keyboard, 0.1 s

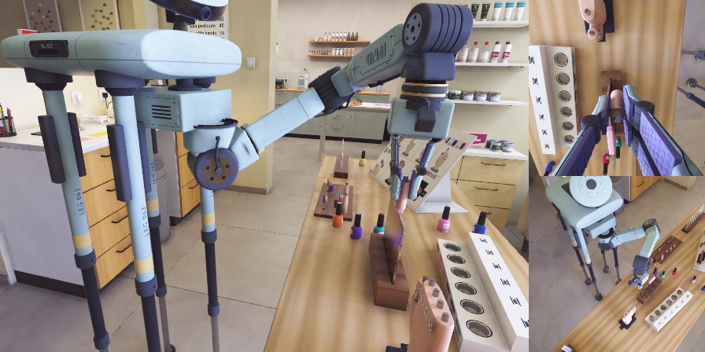R 245 189 493, -1 100 1, -95 -1 33, 15. Base. Camera 451, 1 33 94, 100 -2 0

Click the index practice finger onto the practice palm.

> f3 s24 q1 x15
